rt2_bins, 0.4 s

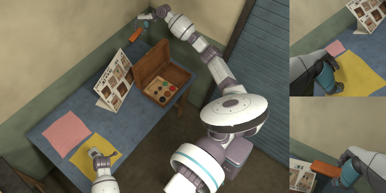R 940 -419 392, 12 32 -94, 97 15 17, 36, tips 22 28 153, 29 84 155, 6 85 154. L 540 412 102, 0 0 -100, -100 4 0, 50, tips 21 -23 153, 30 -93 155, 5 -93 155. Base. Camera 13 527 1608, 35 -38 -85, -74 -67 0

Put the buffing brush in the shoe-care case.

0 128 128 128 128 128 128 210 128 128 128 128 128 128 128 128 128 128 128 128 128 128 128 148 128 128 128 128 128 128 128 128 128 130 180 120
